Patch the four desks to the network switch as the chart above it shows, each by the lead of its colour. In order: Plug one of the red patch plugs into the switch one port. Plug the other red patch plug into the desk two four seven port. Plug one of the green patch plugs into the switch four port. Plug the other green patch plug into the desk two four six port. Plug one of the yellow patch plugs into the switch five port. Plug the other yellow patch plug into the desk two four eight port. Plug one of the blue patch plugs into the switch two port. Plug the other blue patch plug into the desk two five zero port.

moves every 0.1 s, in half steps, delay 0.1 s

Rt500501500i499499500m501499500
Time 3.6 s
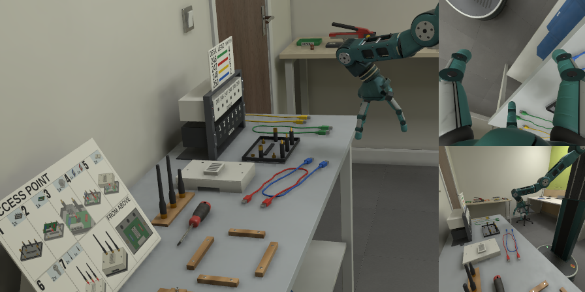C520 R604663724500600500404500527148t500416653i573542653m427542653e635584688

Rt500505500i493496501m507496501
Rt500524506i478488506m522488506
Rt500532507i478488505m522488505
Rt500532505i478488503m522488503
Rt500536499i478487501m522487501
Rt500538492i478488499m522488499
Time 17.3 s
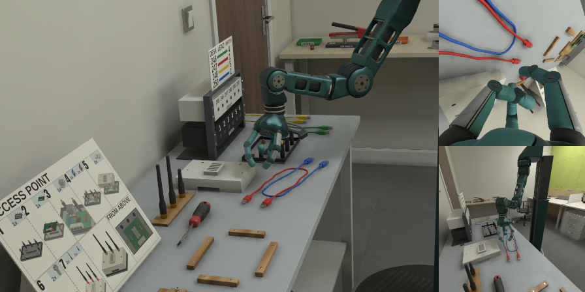C520 R516669680466574442462433436035t500530606i520512652m480512652e589627726

hold
R502500501
hold
hold
R491504491500498500500
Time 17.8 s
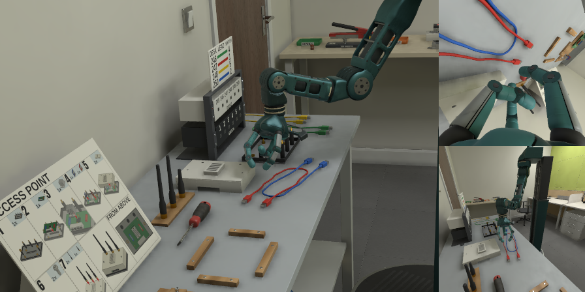C520 R516669680466574442462433436035t500530606i520512652m480512652e589628726

R483508477
R470512456500494500500
R461520443500492500500
R466536451
R479550468500498500500
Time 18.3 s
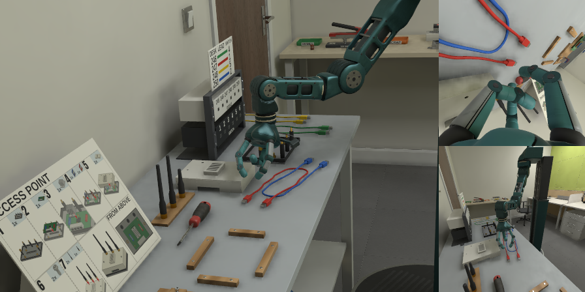C520 R509673670469574441465433434034t500529606i520512652m480512652e582621721

R490550481
R494540490
R496530495
R499522497
R499512497
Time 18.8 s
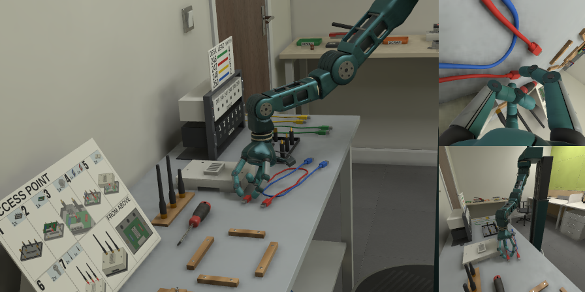C520 R506684666469574441466433434035t500530606i520512652m480512652e576613716

R500506500
hold
hold
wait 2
Ri491495500m509495500
Ri482490490m518490490
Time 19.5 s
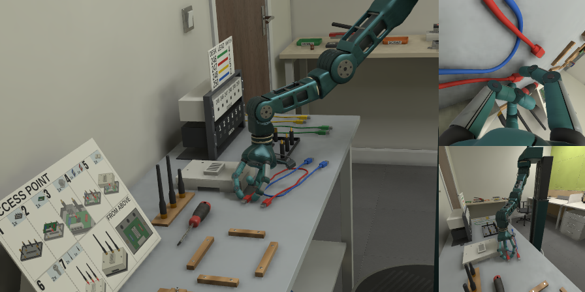C520 R506686666469574441466433434035t500530606i520512652m480512652e575611716

Ri482489490m518489490
Ri482490489m518490489
Ri483490488m517490488
hold
hold
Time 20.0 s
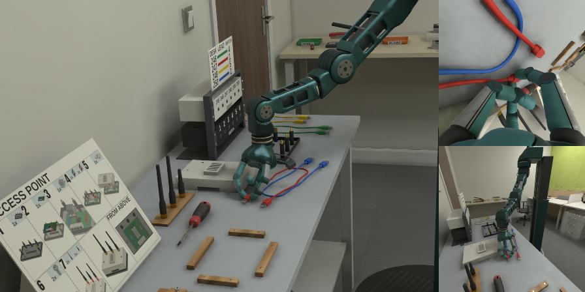C520 R506686666469574441466433434023t500529606i513507650m487507650e575611716

Rt500500499
hold
hold
R501484503
R502464508500502500500
R505442524500506500500
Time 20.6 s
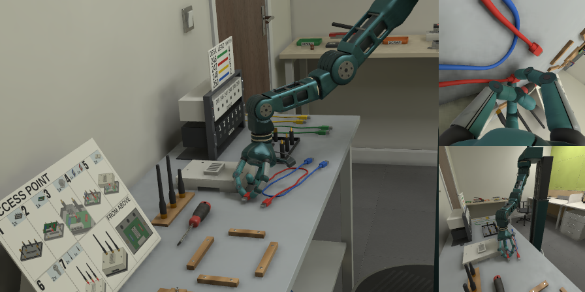C520 R506683666469574441465433434023t500529605i513507649m487507649e576612716

R508424539500514500500
R510424560500524500500
R508434580500536500500
R507454593499544502500
R506476600499546502500
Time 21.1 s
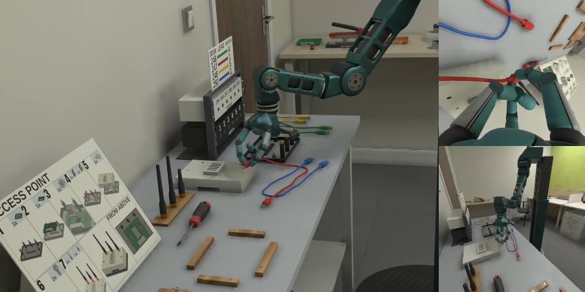C520 R508665682456574449452433443023t500529606i513507649m487507649e584623723

R506492604497548505500
R504498603495548509500
R505502601495548509500
R505502601496548507500
R503502600497548505500
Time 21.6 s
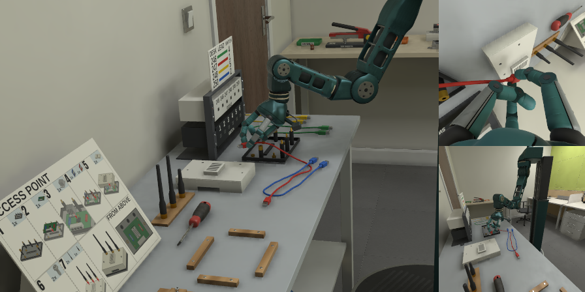C520 R509663710434569472437428472023t500529605i513507649m487507649e595633734

R501502599496548503500
R501506599497550501500
R501512599497548496500
R496518589498544492500
R490526579499538490500
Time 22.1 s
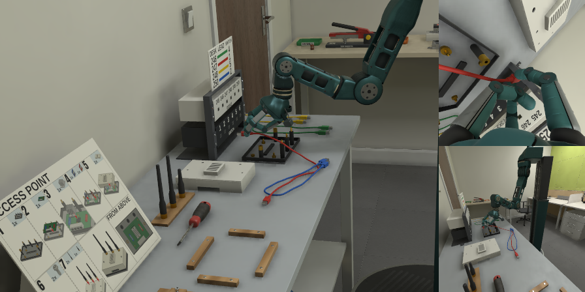C520 R509665739428569502431428504023t500529606i513507649m487507649e601636742

R479528562499528493500
R467524543499518497500
R462516527
R469510515
R480504507
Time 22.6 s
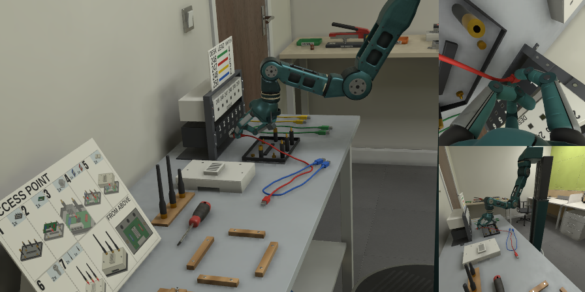C520 R502671752432572514430431518023t500529605i513507649m487507649e594633745

R489500503
hold
hold
R500500500
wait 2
R491500504501500498500
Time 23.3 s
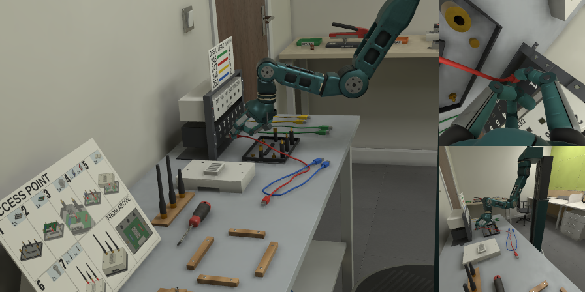C520 R500671753432572514430431518023t500529605i513507649m487507649e591632746

R482500508504498497500
R479500509
R480500507
R487498507
R496498507
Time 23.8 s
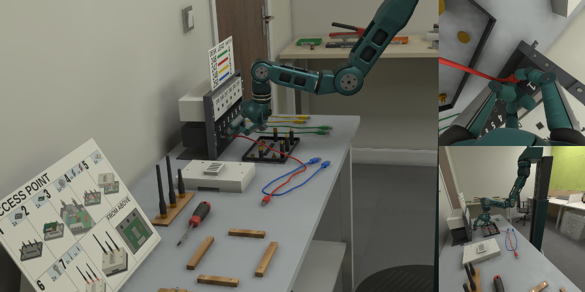C520 R496672754433573515429431516023t500529605i513507649m487507649e587629746

R499500506
R499500506
R495500504500502500500
R492500502500506500500
R489500499500512500500
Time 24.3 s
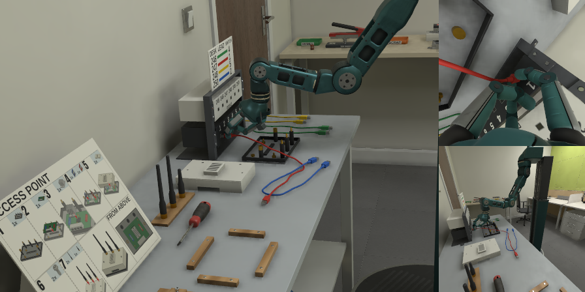C520 R495672755433573515429431517023t500529605i513507649m487507649e586628747

R487500495500514500500
R488500498500510500500
hold
hold
hold
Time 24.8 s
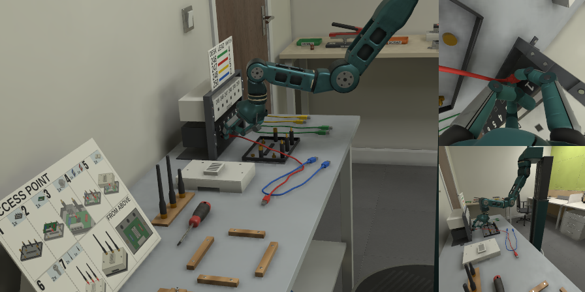C520 R494672755435573520430432522023t500529605i513507649m487507649e584627745

R487500502500500504500
R479500504500502504500
R472500509
R464498512
R469500510
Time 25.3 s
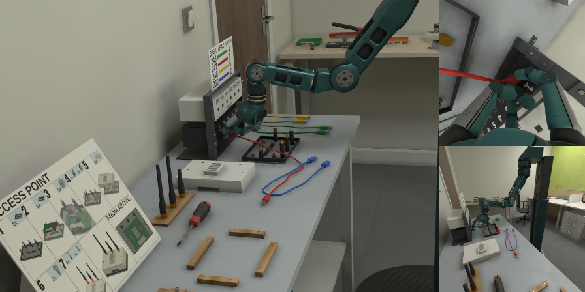C520 R492672755434572521431431523023t500529605i513507648m487507648e583626746

R475498507500500504500
R484498505
R492498502t500500501
R497498501
R500498500
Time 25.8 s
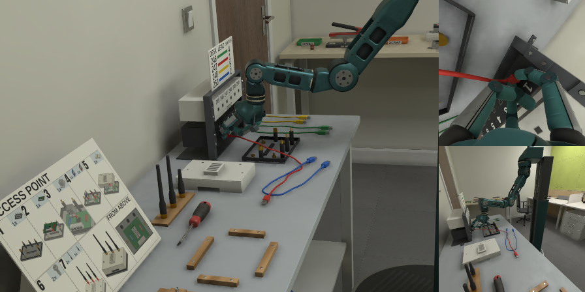C520 R492672755434572521432430523023t500529606i513507648m487507648e583626746

R500498500
hold
hold
Rt500500498i508505498m491505498
Rt500500499
Ri509505498
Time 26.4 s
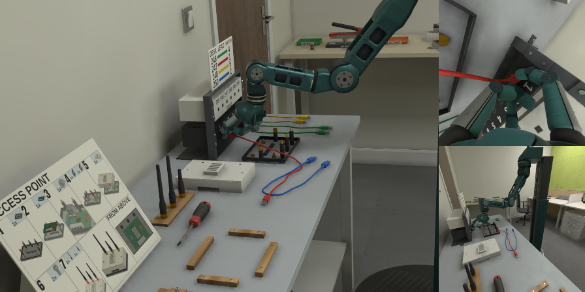C520 R492672755433572521432430523026t500530605i515508647m485509647e584627746

Rt500500501i511506501m490506501
Ri504502504m497502504
Rt500500501i498499504m502499504
Ri495497503
Ri497498503m503498503
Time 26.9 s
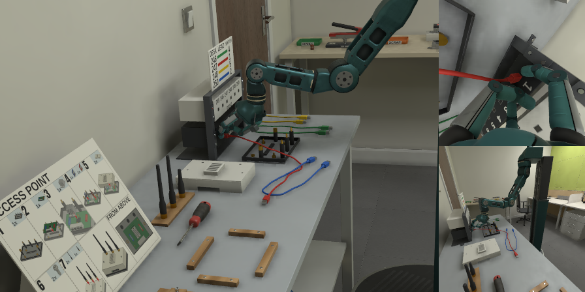C520 R492671755433571521432430523038t500530606i523513650m477513650e584627746

hold
hold
hold
R514496496
R528488491
R544466479500496500500
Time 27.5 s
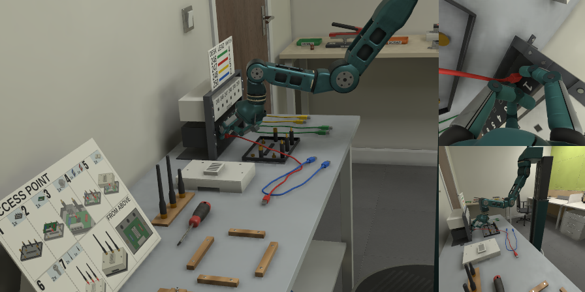C520 R493671755433571521432430523035t500530607i521512652m479512652e585627745

R550444468499490502500
R543444453500478509500
R527456435500468516500
R522480420500460512500
R521502413503454504500
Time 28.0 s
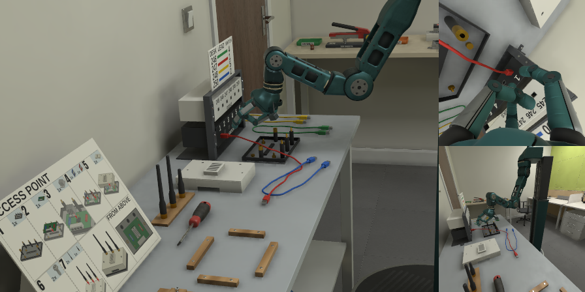C520 R504659743426567510434426513035t500530606i521512652m479512652e595634743

R522514412504452497500
R519518412504454497500
R519518412505454496500
R520518411504452493500
R520518411504452493500
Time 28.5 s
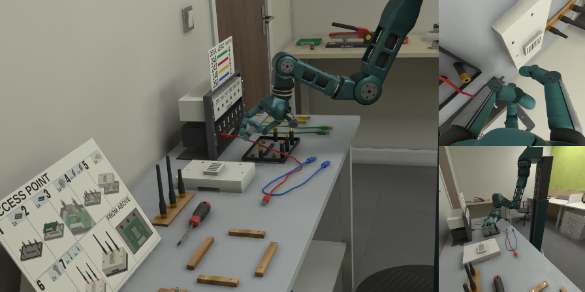C520 R509662718429567480435426481035t500530606i521512652m479512652e599635738

R518516411504454493500
R518516411503454490500
R518516411503454490500
R516516410503454495500
R515516412501454498500
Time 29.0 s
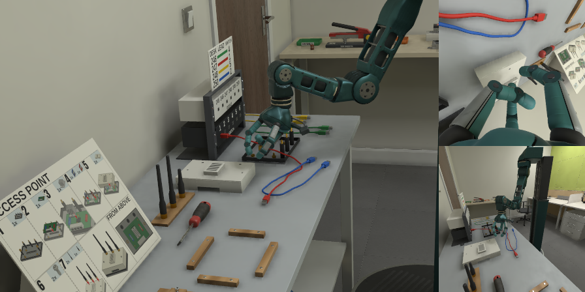C520 R515667693449573455445432451035t500530607i521512652m479512652e594632731

R516516419500458500500
R514514430500464500500
R511510444500472500500
R507508456500478500500
R506506469500484500500
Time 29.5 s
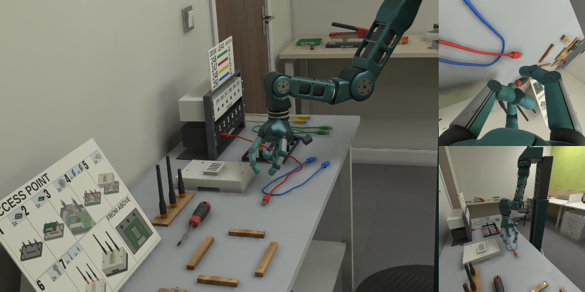C520 R519671672469574440466433434035t500530606i521512652m479512652e590627723

R503504479500488500500
R502502488
R501500494500498500500
hold
hold
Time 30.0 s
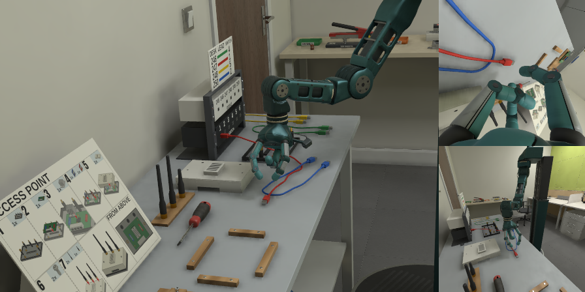C520 R520672666475574438472433431035t500530606i521512652m479512652e588625720

hold
R497510498500498500500
R497522494500496500500
R494536490500494500500
R493544487500494500500
R494542490
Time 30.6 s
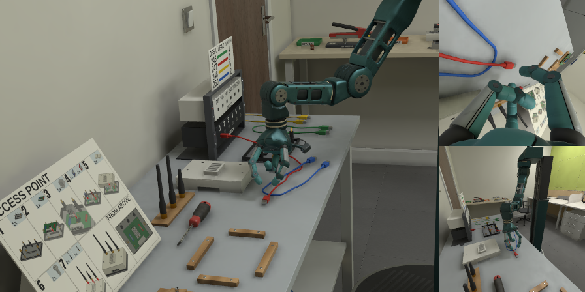C520 R519677665477574437474433430035t500530606i521512652m479512652e587624719

R498534492
R500524496
R499516497
R498510499
hold
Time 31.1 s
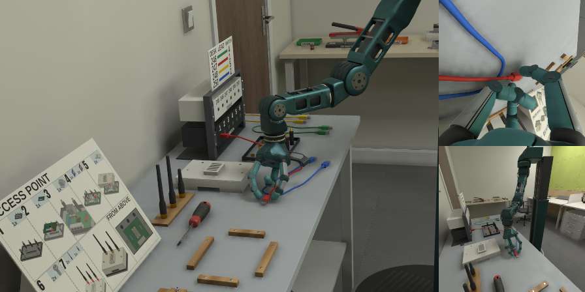C520 R519685663478574437475433430035t500530607i521512652m479512652e585622717

hold
R500500500
hold
hold
Ri491495500m509495500
Ri483490492m517490492
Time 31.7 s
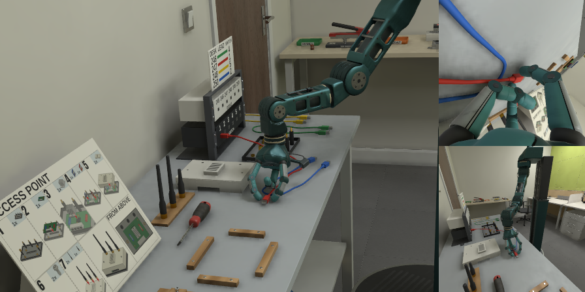C520 R518686663478574437475433430035t500530607i521512652m479512652e584621717

Ri482489490m518489490
R502502501500498500500i482490489m518490489
Ri483490488m518490488
Ri483490488
hold
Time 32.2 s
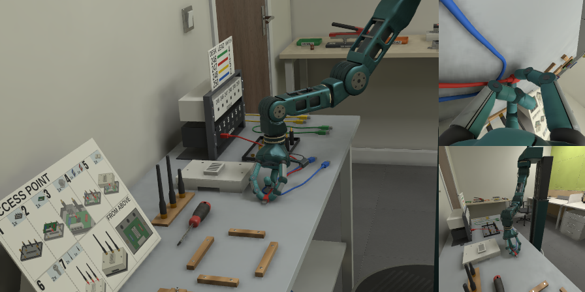C520 R518686663478574437476433430023t500530607i512507649m486508650e584621717

hold
Rt500500499
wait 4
R500492500e500490500
R500478500e500476500
R500462500e500464500
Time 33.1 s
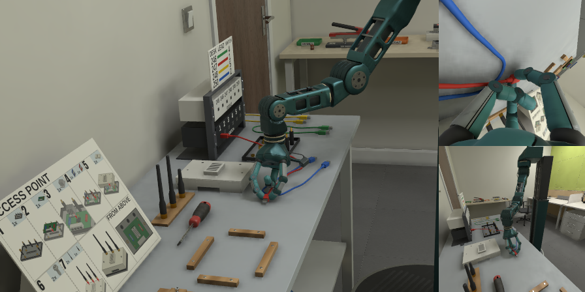C520 R519685663479574437476433430023t500530606i512507649m486508650e584621717

R500452500e500460500
R500450500e502460501
R500456500e500460500
R500458500e500460500
R500460500e500460500
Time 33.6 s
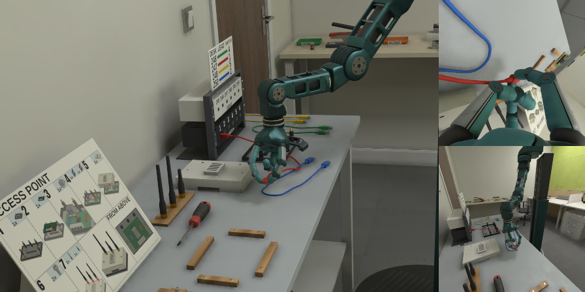C520 R519672663478574437476433430023t500530605i512507649m486508650e585610717

R500460500e500460500
R500462500e500460500
R500462500e500460500
R500464500e500460500
R500474500e498460499
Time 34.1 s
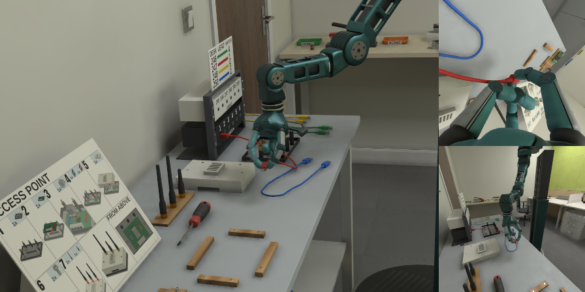C520 R518660663478574437476433430023t500529606i512507649m486508650e585597717

R500488500e498476499
hold
hold
hold
hold
R507494513500506500500
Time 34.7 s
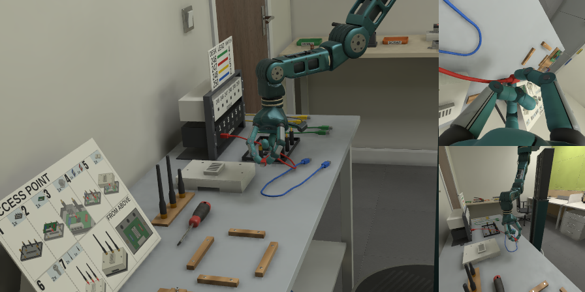C520 R518659663478574437476433430023t500530605i512507649m486508650e584594717

R512488527500512500500
R522482551499522502500
R532474573499530502500
R540468591499536502500
R542464597499540502500
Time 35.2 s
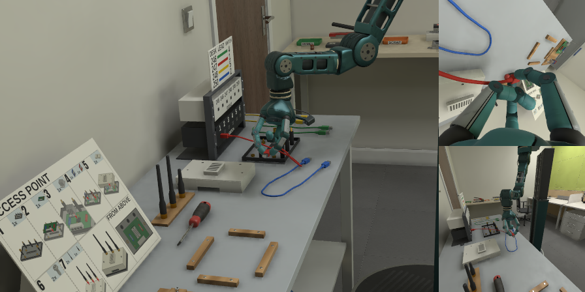C520 R523655673468574441466433435023t500529606i512507649m486508650e594604725

R541464599497542501500
R541464599496542503500
R541466599496542507500
R540468596495542513500
R540468596496542516500
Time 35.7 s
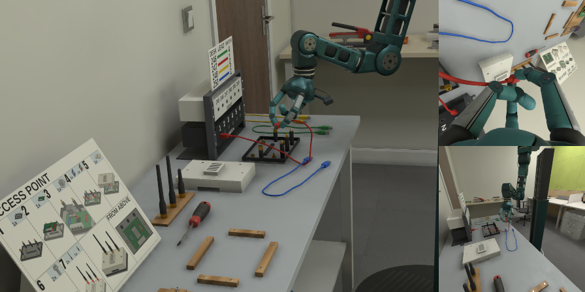C520 R533645700446571456446430454023t500530605i512507649m486508650e614614737

R537468597496542516500
R526474597495542513500
R510482600495542509500
R487494601498540503500
R466508598499540497500
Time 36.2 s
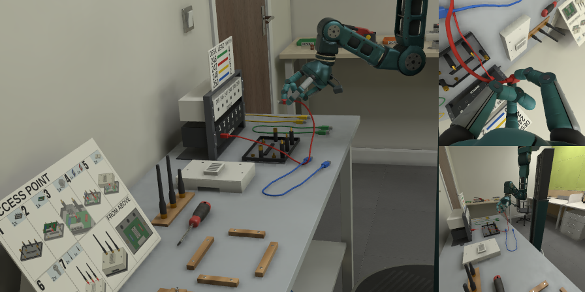C520 R541637728424561479442421480023t500529606i512507649m487508650e633617744

R445518593500538491500
R436524590501534487500
R431524590500534484500
R432524588497534485500
R436522581499530490500
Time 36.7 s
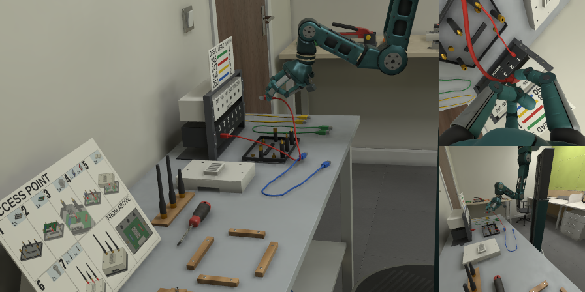C520 R527642754426568504432426502023t500530605i512507649m487508650e618615746

R440522570500526496500
R446518552501518498500
R450514536500510500500
R460510521
R471506511502502501500
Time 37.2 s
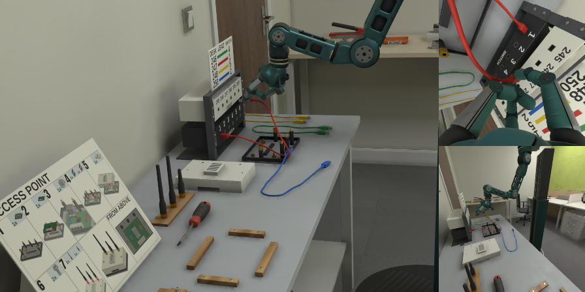C520 R510648772432571518431430517023t500529606i512507649m487508650e599608752

R483502506
R492500502500500500500
R497500501
hold
hold
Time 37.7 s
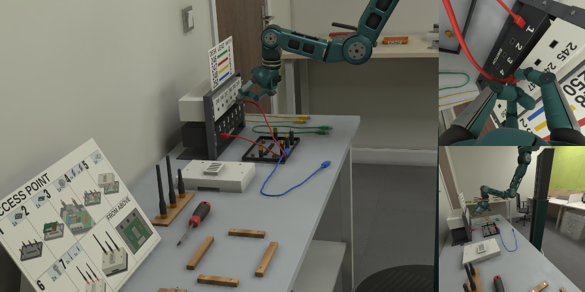C520 R506649774432571519431430517023t500530605i512507649m487508650e597607753

R489500503496502495500
R478498506492504493500
R475498507494504494500
R483500506
R492498507
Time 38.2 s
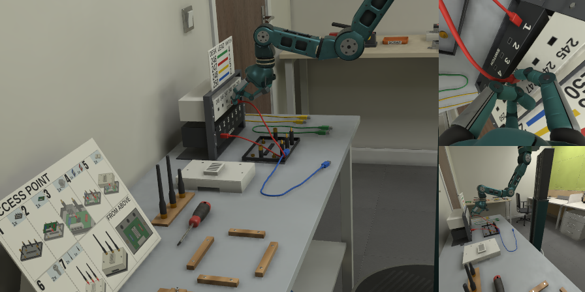C520 R502649775436574518429433522023t500529606i512507649m487508650e592604754

R496498507
R498500508
R498500508
R495500504500504500500
R490500501500508500500
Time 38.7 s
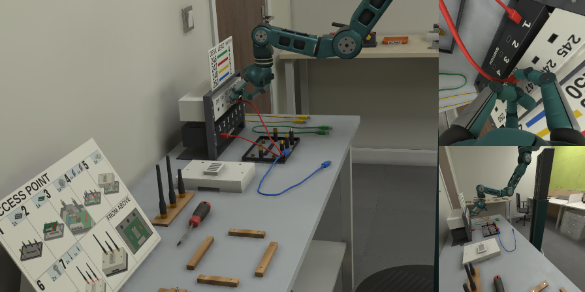C520 R502649776436574517429433522023t500530605i512507649m487508650e590603755

R488500498500512500500
R486498497502512501500
R487500499502508501500
R488500500
hold
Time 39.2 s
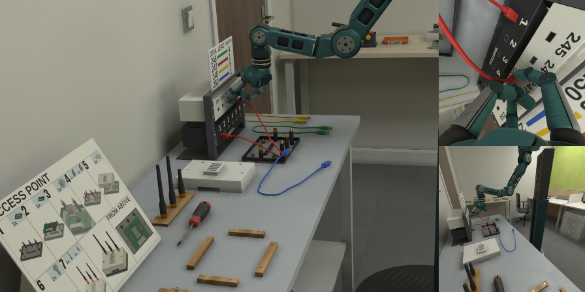C520 R500649775437574523431433527023t500529606i512507649m487508650e588602754

hold
R486500504499498502500
R480500507498498503500
R472500509
R464500512501498503500
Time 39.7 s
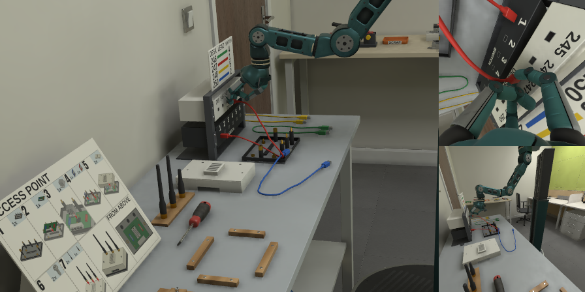C520 R500649775437574522431433527023t500530605i512507648m487507649e587601754

R464498512t500500501
R473498508
R482498504
R490498501
R496498500t500500499
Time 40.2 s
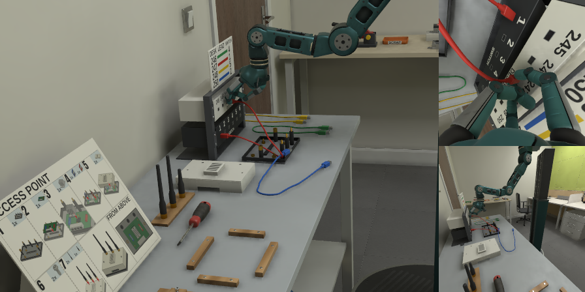C520 R498649776436574522431433527023t500530607i512507648m487508649e586600755

R498498499t500499498
R498498499
R498498499
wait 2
Rt500501502i500500498m501500498
Ri509505498m491505498
